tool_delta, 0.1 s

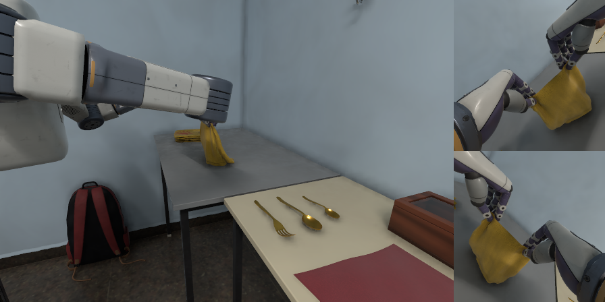R -69 177 928, 33 89 30, 69 -45 57, 0, tips 16 39 125, 21 54 127, 4 54 126, -13 47 122, -27 49 109. L -108 179 1045, 44 90 -3, -90 44 1, 0, tips 16 -39 125, 21 -55 127, 3 -52 126, -13 -47 121, -28 -49 109. Camera 1142, 0 31 95, 100 0 0

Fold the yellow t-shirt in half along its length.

R509471496500500500499t503532484i499479491m501490494r500500500l499500500 L511527497500501500500t502469485i498522490m502509494r500499501l500500500
